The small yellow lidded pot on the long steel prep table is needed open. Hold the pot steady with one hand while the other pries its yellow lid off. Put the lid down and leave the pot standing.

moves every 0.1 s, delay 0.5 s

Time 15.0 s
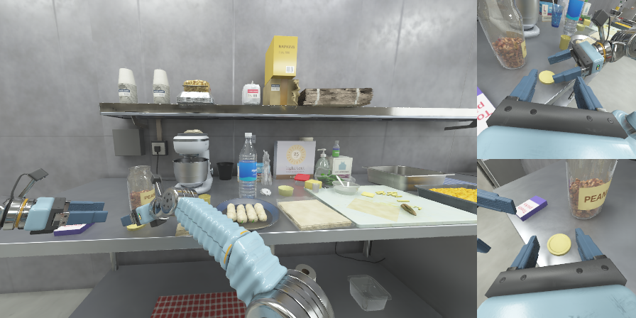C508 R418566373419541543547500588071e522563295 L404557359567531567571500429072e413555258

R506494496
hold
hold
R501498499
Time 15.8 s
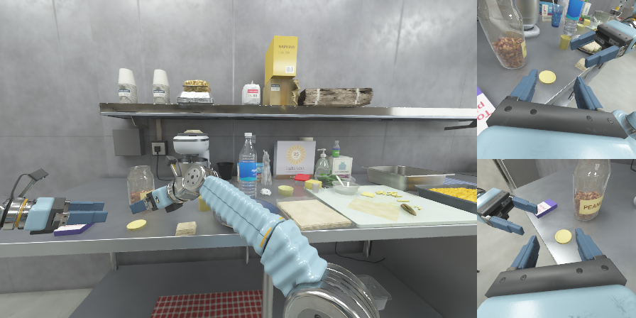C508 R429554366415541534537500593071e531559293 L404557359567531567571500429072e413555258

hold
hold
hold
hold
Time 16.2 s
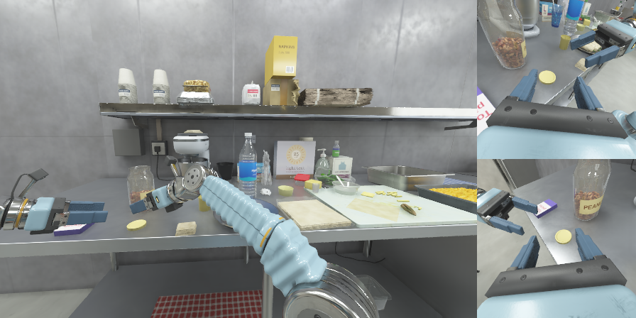C508 R429554366416541534537500593071e531559293 L404557359567531567571500429072e413555258

hold
hold
hold
hold
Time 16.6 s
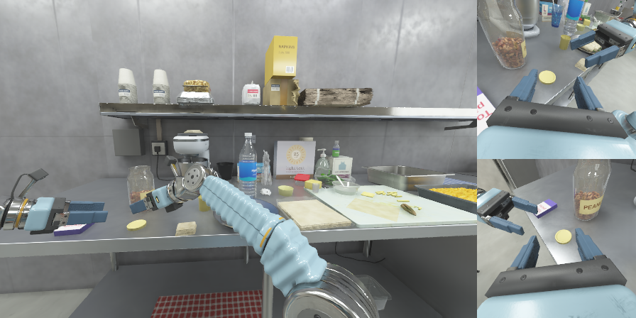C508 R429554366416541534537500593071e531559293 L404557359567531567571500429072e413555258

done
